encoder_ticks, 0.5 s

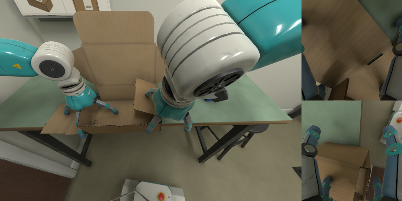R joints 73 18 -96 110 44 -79 -29, 342 -8 893, 36 6 -93, -77 59 -26, 126, tips 0 -72 124, 72 0 124, 0 73 123, -73 0 123. L joints 37 51 -69 104 -126 73 71, 359 260 800, 1 0 -100, 99 16 1, 126, tips 0 87 114, 91 0 111, 0 -88 114, -90 0 112. Torso joints 549. Base. Head 8 48. Camera 153 10 1142, 66 9 -74, 14 -99 0
2881,2258,952,3304,2550,1148,1722,126,0,-72,124,72,0,124,0,73,123,-73,0,123,2474,2627,1263,3235,614,2877,2853,126,0,87,114,91,0,111,0,-88,114,-90,0,112,549,0,0,2048,2139,2594

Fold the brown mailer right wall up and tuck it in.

2881,2233,953,3269,2555,1151,1712,50,0,-41,128,23,0,124,0,24,124,-23,0,124,2471,2619,1255,3218,616,2871,2836,126,0,88,114,88,0,114,0,-87,114,-87,0,114,549,0,0,2048,2140,2593
